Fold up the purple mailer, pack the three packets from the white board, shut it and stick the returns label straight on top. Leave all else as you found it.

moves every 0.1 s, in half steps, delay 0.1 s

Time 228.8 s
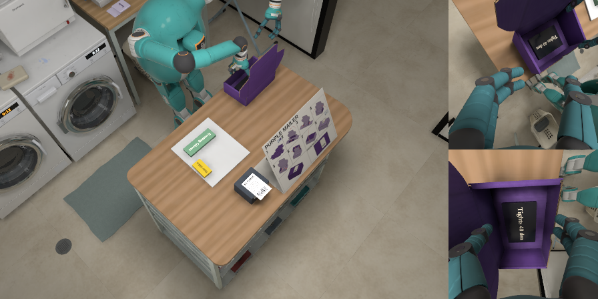C561 R503893573505600502425502566103t500439646i512559647m488559647e441818531 L543876626488589455406476477069t500580644i512493645m488496643e520821721

R417482424489504506500
R421486421491504507500
R424492415493502509500
R433498409493502509500e427492462
R442502404493502507500e430496469
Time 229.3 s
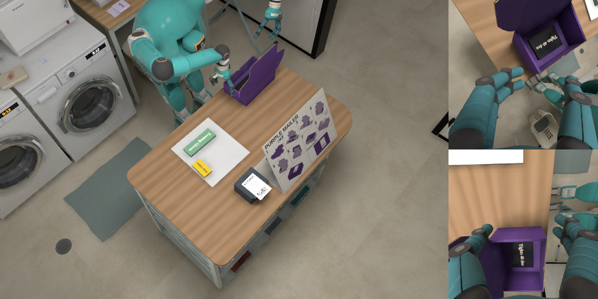C561 R481890551500600493426505567103t500439646i512559647m488559647e420813517 L543876626488589455406476477069t500580644i512493645m488496643e520821721

R450506401495502507500e434506472
R455510398497502510500e439512474
R455512396497504510500e445514477
R456514394497504508500e448512482
R458510394495502507500
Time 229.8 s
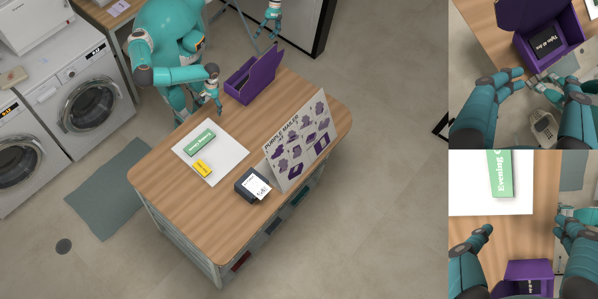C561 R466892524492599489428502569103t500439646i512559647m488559647e402815509 L543877626488589455406476477069t500580644i512493645m488496643e520821720

R457510396495502507500
R457514398497502508500
R460512403497502506500
R475506441497502504500
R491500480
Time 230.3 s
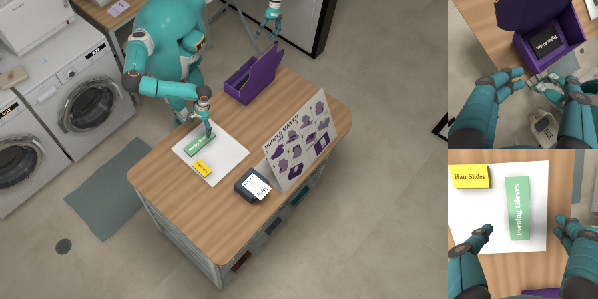C561 R453895495486598486429500570103t500439646i512559647m488559647e390819506 L543876626488589455406476477069t500580644i512493645m488496643e520821721

hold
R502500502
hold
hold
R502500502
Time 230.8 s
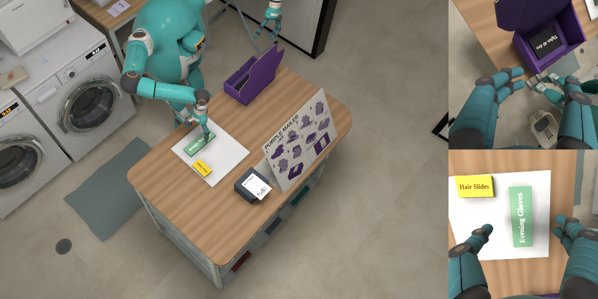C561 R452895492485598485429500571103t500439646i512559647m488559647e389819506 L543876626488589455406476477069t500580644i512493645m488496643e520821721

hold
hold
hold
R502530500t500506500i500496500m500496500
R506560501t500507500i500489500m500489500
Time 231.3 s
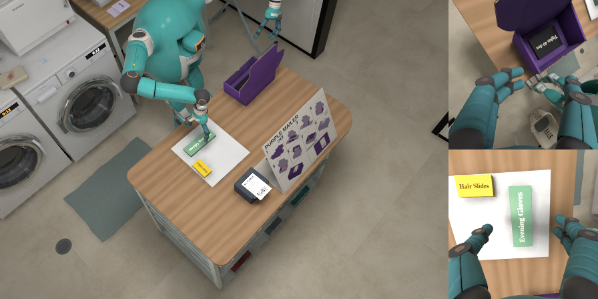C561 R452896493486598485429500571102t500439646i512559647m488559647e389819506 L543876626488589455406476477069t500580644i512493645m488496643e520821720

R506568499
R506558499t500508500i500495500m500495500e519518497
R502548500t500501500
R500536500t500502500i500497500m500497500
R500530500t500498500i500498500m500498500
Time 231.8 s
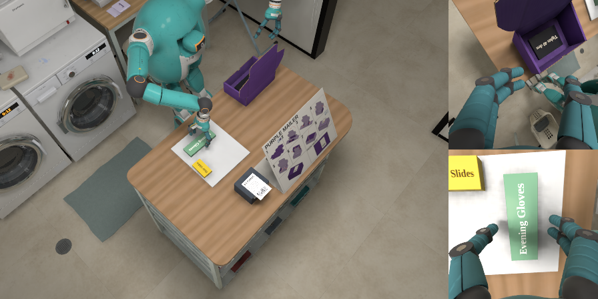C561 R454912493485598486429500571085t500448646i512550647m488550647e394825505 L543876626488589455406476477069t500580644i512493645m488496643e520821720

R500526500t500503500
R500516500t500507500i500495500m500495500
Rt500503500i500499500m500500499
Rt500505500i500496500m500496500
Rt500499500i500502500m500502500
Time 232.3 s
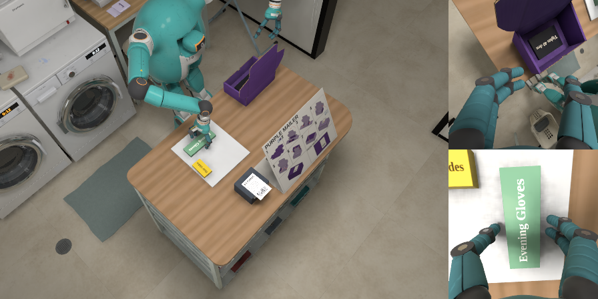C561 R454916493485598486429500571077t500452646i512546647m488546646e395827504 L543876626488589455406476477069t500580644i512493645m488496643e520821721

R500500500
hold
Rt500507500i500491500m500491500
Rt500512500i500488500m500488500
Ri500488500m500488500
Rt500511500i500488500m500488500
Rt500511500i500489500m500489500
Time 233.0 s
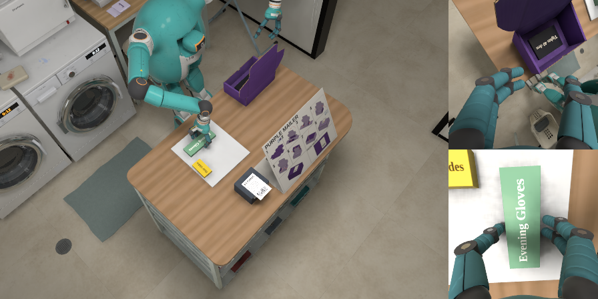C561 R454916493485598485429500571059t500461646i512537647m488537647e395827504 L543876626488589455406476477069t500580644i512493645m488496643e520821721

Rt500503499i500498499m500498499
Rt500509498i500495499m500495499
Rt500516496i500490498m500490498
Ri500488498m500488498
Rt500518496i500486497m500486497
Ri500485497m500485497
